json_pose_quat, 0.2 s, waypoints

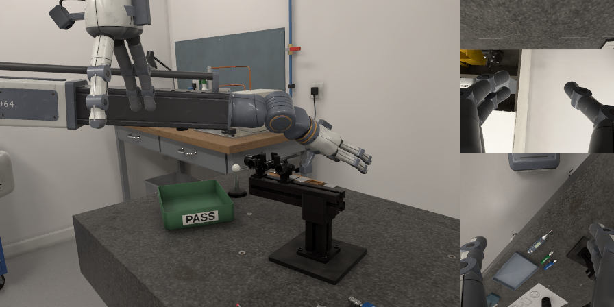R 518 14 351, 0 0 -100, 0 100 0, 126, tips 0 -75 146, 12 74 147, -12 74 147. L 884 425 163, 67 49 -56, -60 80 -1, 70, tips 0 44 146, 12 -43 147, -12 -43 147. Camera 721 -466 404, -13 96 -24, 99 12 -4
{"right": {"position": [0.518, 0.014, 0.351], "rotation": [0.001, 0.000, -1.000, 0.000], "gripper": 0.126, "thumb": [0.000, -0.075, 0.146], "index": [0.012, 0.074, 0.147], "middle": [-0.012, 0.074, 0.147]}, "left": {"position": [0.884, 0.425, 0.163], "rotation": [0.448, -0.281, 0.837, 0.144], "gripper": 0.070, "thumb": [0.000, 0.044, 0.146], "index": [0.012, -0.043, 0.147], "middle": [-0.012, -0.043, 0.147]}}

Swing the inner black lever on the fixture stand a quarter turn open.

{"right": {"rotation": [0.000, 0.000, -1.000, 0.000]}, "left": {"position": [0.868, 0.445, 0.163], "rotation": [0.437, -0.335, 0.817, 0.172]}}
